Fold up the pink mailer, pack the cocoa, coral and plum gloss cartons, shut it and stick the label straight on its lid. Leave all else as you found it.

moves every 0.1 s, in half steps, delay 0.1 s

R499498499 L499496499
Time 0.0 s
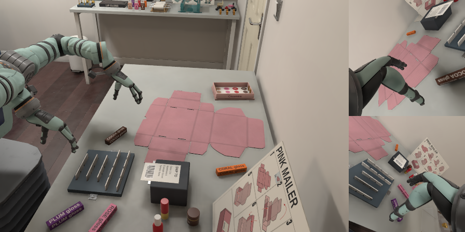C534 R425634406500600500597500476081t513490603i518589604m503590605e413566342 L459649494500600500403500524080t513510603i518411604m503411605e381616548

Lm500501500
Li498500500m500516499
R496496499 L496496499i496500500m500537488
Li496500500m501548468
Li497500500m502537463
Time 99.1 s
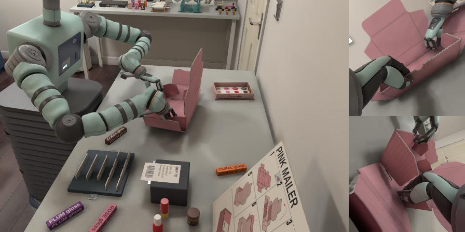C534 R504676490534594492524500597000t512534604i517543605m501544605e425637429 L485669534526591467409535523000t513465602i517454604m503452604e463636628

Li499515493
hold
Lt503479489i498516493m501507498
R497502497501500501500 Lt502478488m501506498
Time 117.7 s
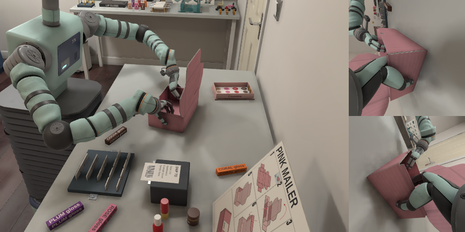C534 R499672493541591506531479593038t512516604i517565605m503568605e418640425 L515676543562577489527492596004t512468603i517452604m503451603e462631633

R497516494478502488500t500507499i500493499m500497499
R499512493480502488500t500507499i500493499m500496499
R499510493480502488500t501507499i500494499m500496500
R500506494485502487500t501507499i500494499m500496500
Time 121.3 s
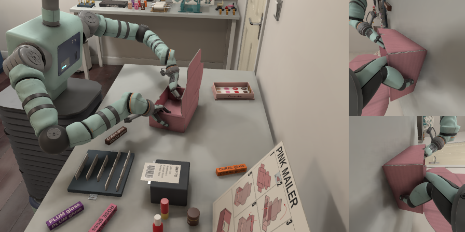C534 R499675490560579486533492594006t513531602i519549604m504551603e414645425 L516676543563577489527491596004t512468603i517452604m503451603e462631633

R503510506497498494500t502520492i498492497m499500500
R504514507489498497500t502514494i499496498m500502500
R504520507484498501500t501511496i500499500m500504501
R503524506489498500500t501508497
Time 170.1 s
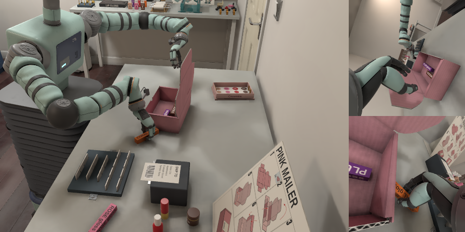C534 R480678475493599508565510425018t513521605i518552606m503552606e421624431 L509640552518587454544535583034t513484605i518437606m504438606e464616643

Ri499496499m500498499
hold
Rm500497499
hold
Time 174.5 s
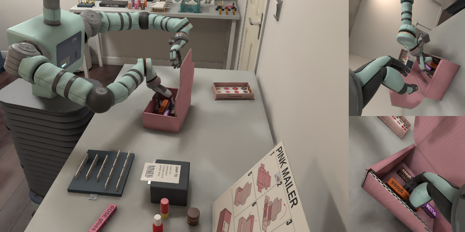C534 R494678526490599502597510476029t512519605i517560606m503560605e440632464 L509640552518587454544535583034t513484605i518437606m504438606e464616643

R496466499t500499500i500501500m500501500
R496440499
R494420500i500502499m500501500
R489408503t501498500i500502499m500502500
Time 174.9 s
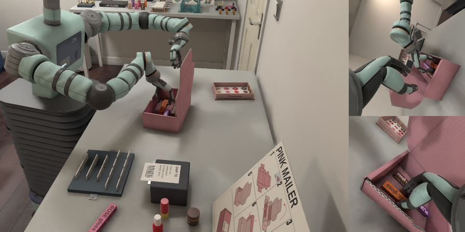C534 R494671526490599502597510476029t512518605i518560606m504560605e441628463 L509640552518587454544535583034t513484605i518437606m504438606e464616643

R482410498500498500500
R483434472500478492500t500493500i500506500m500507500e488486459
R488462442499456482500t500488500i500511500m500511500e463524425
R491476428499448479500i500511500m500510500e447536412
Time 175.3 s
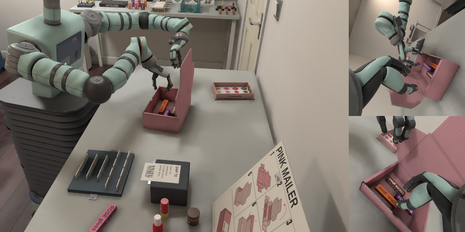C534 R491653523495600501599505488038t513514605i518565605m503565605e442619459 L509640553518587454544535583034t513484605i518437606m504438606e464616643

R491478425497448480500i500507500e440532413
R491478428497448480500m500503500
R492476429499446479500
R491476428497446477500
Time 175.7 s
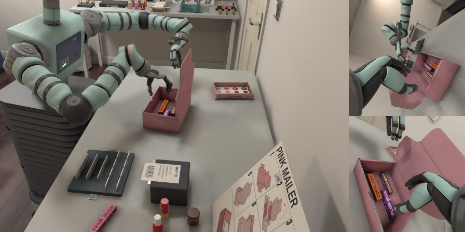C534 R490648507511599501595490528055t513506605i518573605m503573605e429626439 L509640552518587454544535583034t513484605i518437606m504438606e464616643

R491478428497446477500
R492478426497446480500
R494478428497446480500
R499478431499448479500e455510474
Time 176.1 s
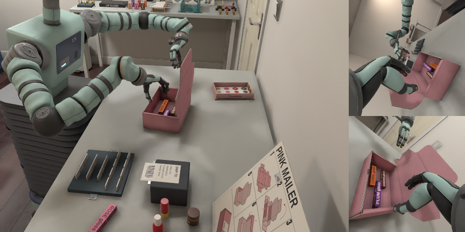C534 R489643491525597507573476564056t513505605i518573605m503574605e412627425 L509640552518587454544535583034t513484605i518437606m504438606e464616643

R506480435497448477500e475518491 L501496501t500502500i500498500m500498500
R519482442497446477500 L518490504500496500500t500507500i500493500m500492500
R530482448497446477500 L538484508500492500500t500511500i500489500m500489500
R544486454497446477500 L554484506500490500500e520506469
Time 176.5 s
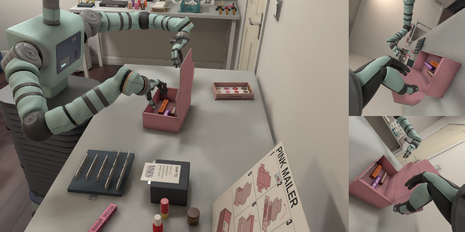C534 R493639477536591519537467587056t513505605i518573605m503574605e406630422 L512639553519587455542534584042t512488605i518433606m504433606e464616642

R551486464497450480500 L558486502501492499500m500495499e523512461
R533490482499470487500 L537490500
R509494497497490494500
R496494501
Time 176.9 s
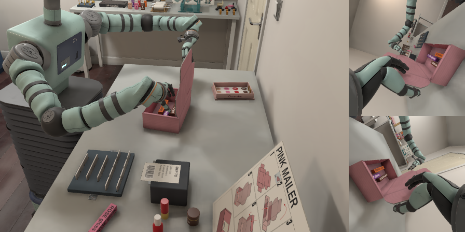C534 R501637471539587530508465593056t513505605i518573605m503574605e416630428 L522637553520587456539534586056t512495605i518426606m504427605e468617636

hold
R497496500500500500500
R500498500
L501500501
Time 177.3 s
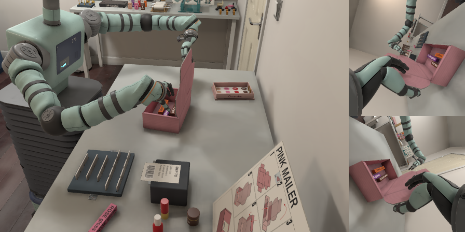C534 R501637471540587529506466594056t513505605i518573605m503574605e417629429 L522636553521587456539534586056t512495605i518426606m504426605e468617636

L501498501
hold
hold
hold
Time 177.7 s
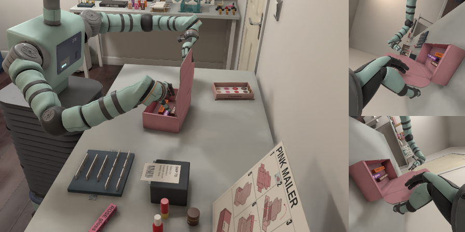C534 R501637471540587529506466594056t513505605i518573605m503574605e417629429 L522637553521587456539534586056t512495605i518426606m504426605e468617636

hold
R514498500500496500500 L514496495500502500500
R530498499500492500500 L527496485500508500500e523516444
R528498512500480500500 L520498475500522500500e528520425
R518498527500470500500 L502500467500530500500e526512421
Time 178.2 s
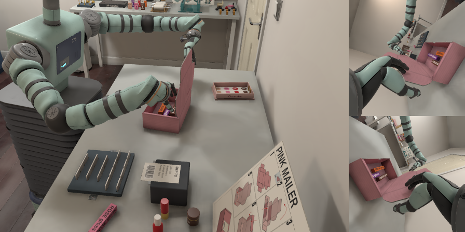C534 R505637470539587530504466594056t513505605i518573605m503574605e421628431 L525636552520587455541534585056t512495605i518426606m504426605e470618631

R509496541500472500500 L488498459500526500500e521510430
R502494548499484499500 L479494456500518500500e513510445
R494496534499504501500 L481496471500496500500e502516484
R490494515500524503500 L483496488501476501500
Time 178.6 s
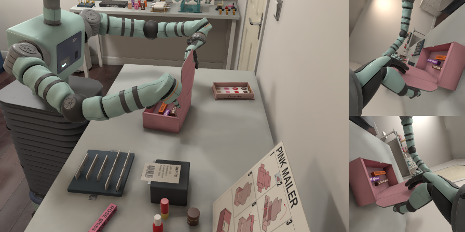C534 R508637479532587537486466593056t513505605i518573605m503574605e429624440 L524637543510587452556534575056t512495605i518426606m504426605e474621617

R487494510501532504500 L483494497501468504500t501495500i500503500m500502500
R489496508500532506500 L484496498503468506500t501489500i500506500m500504500
R490498507500534506500 L487498498503466506500t501484500i500508500m500505500
R490498507501534504500 L489498497501466504500t501489500i500504500m500503500
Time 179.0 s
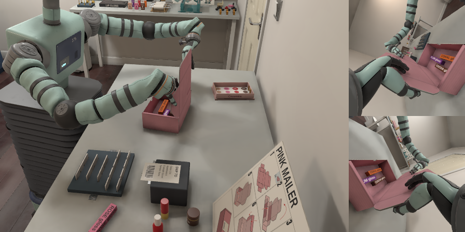C534 R506637481536588531504466594057t512504605i518573605m504574605e423628434 L522637542517588456541534584056t512496605i518427606m504427605e471624625

R490496510501530504500t501502500 L487496496500470503500t501496500
R491496511501526504500t501503500m499500500 L487496496500474503500t501502500i500498500m499499500
R491498511503524503500 L489496494501476504500t501504500i500497500m499498500
R493496510503526503500 L489496494500476506500t501504500i500496500
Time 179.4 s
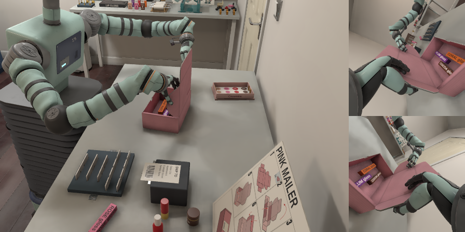C534 R505637483539590522529466589057t512504604i518573605m504573605e418629430 L520637541524589462517534592043t512487605i518433606m504430605e469623632

R493496510501526504500t502502500 L489496494500474506500t501503500
R493496510501526504500 L487498493501474504500t501503500i500498500m500497501
R493496515500526503500 L487496490501472501500
R494498520500528503500 L486496486500470500500t501496500i500505500m500505501
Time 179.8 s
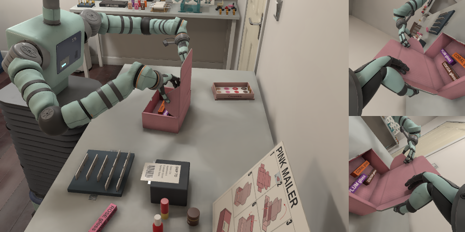C534 R504637484540590516545466582055t512505604i518573605m503573605e415628427 L518637540527591467499534594048t512491605i518429606m504430605e468620635

R494498520500530500500 L485498484500470500500t501496500m499505500
R494496523500528500500t502501500m500501500 L485498481500474500500i500504500e507488493
R497496534500518500500m500502500 L483496472500484500500
R502496545 L481496460t502501500i500496500m500496500
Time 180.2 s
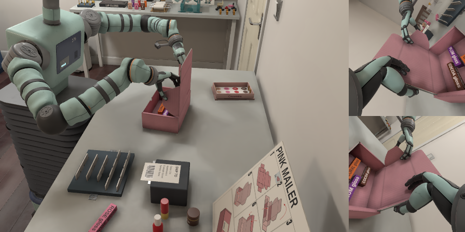C534 R503637489541591507564466569055t512505604i518573605m503573605e415627427 L515637537533591475477534591045t511491605i518433606m503434605e468617635

R511496548500494500500 L484496452499504501500t503505500i500493500m500492500
R511498543500486500500m500499500 L489496457499512501500t503505500
R489498514501482499500 L483498494500518500500
R459496484501480499500t502503501 L473498532499520499500t503500500
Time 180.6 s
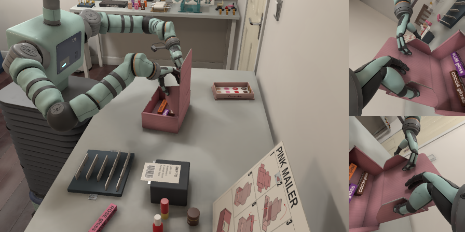C534 R505637498541591507562466571057t512504604i518573605m503574605e421627432 L512637527532591474479534592056t511497604i518428606m503428605e471618629

R438494474500480500500t502503501 L458496552499520499500
R432498479500482503500t501502500i500497500m500497500 L451490550500516500500t501499500i500501500m500503500
R452514499494484514500t499500500i500494500m500495500 L463474531499496504500t500499500i500507500m500509500
R476532521488486528500m500495500 L479456507499476507500t499499500i500510500m500512500
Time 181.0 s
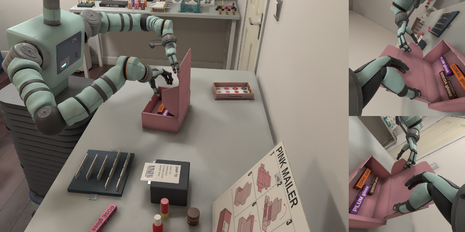C534 R494637495540591513551466579054t514506605i518573605m503573605e412627425 L505636536529591469492534594058t514497604i518427606m503427605e466616639

R487538530485488534500t499498500i500495500m500495500 L487448496499468507500i500510500m500511500
R488542531485488534500i500495500m500495500 L489446494497466508500i500505500m500505500
R487552532485488531500i500495500m500495500 L487444493496466507500t500498501m500501500
R485562531488490528500i500495500m500495500 L489446491496466507500t500488500i500506499m500502499
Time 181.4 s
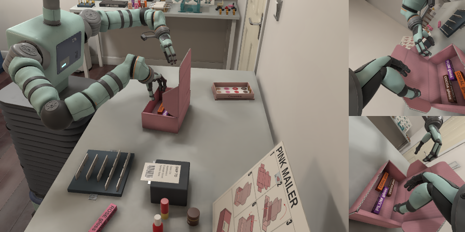C534 R489646500516598507548486586049t513505605i518566605m503567605e419623429 L501626537530592474470535589046t513496604i518437606m503439605e467609639

R490574521491492520500i500495500m500495500 L493450490496466507500t500497500i500503500m500502500
R494582511494496511500i500495500m500495500 L499456484496468507500t500494500
R496586504i500495500m500495500 L506460480496468507500t500495500
R497582500i500495500m500495500 L510464476497466506500
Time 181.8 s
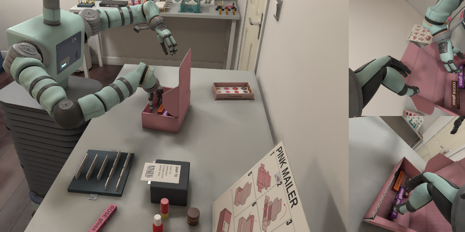C534 R487663505500600500544500590043t513505605i517560605m503561605e424628435 L500616534531593479447535577037t513490605i518440606m503440605e470601633

R497562500i500495500m500495500 L516468473497466506500t500494500
R497540500i500495500m500495500 L519474471499466507500i500501500
R497526500i500495500m500495500 L524480468497466508500t500487498i500508498m500504499
R497518500i500495500m500495500 L530482465496466507500t500497500i500500499m500499500
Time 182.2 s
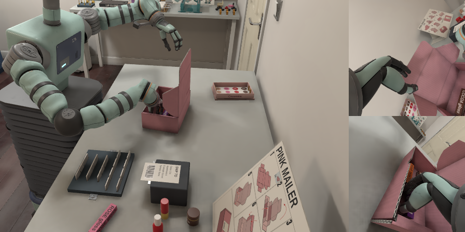C534 R487678505500600500544500590037t513505605i517554605m503555605e422636437 L504610529530594486427533560031t513484605i518440606m503441605e474595622

R497514500i500496500m500495500 L534484464497466506500m500499500
R497518497i500496500m500495500 L536488462497468506500i500496501
Ri500496500m500495500 L539490459497468506500
R497520494i501496500m500495500 L536490462497468506500
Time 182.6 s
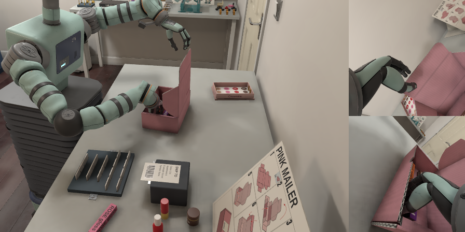C534 R487679506501600501544499590034t513503604i517550605m503549605e422637437 L512606521528596491412529538027t513480605i518441605m503441605e476589607

Ri501495500m500495500 L521492476497480503500
Rm500496500
R494520494i500494500
Rt500508500i499494498m500498499
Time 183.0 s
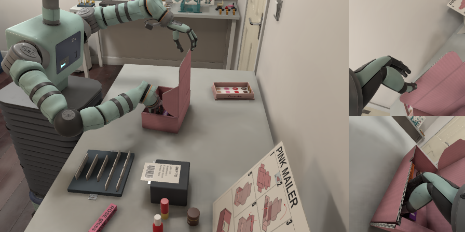C534 R487679506501600502545498589029t513504605i518548606m503543605e422637438 L517605516527596493407527523028t513481605i518440606m503441605e476587597

Rt501522498i499487494m500494497
Rt502534493i498479489m501490495 L500498497
Rt503537489i498475487m501490494 Lt500498500i500501500
Ri498486493m501494496 L499510499t500497500i500502500
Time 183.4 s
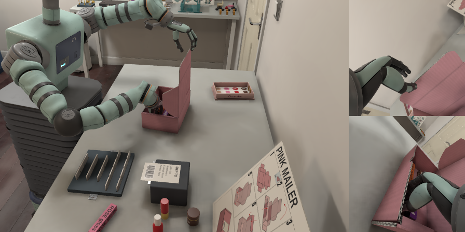C534 R487679505501600501545499589016t513512604i517540603m503539604e422637437 L517605516527596493407528524028t513481605i518440606m503441605e476587597

Rt503526491i499494498m500498499 L500526503t500490498i500506499m500503499
Ri499492496 L500526506t500495500i500504500m500504500
Rt505522492 Lt500496500i500505500m500505500
Rt505522491i499491494 Lm500504500
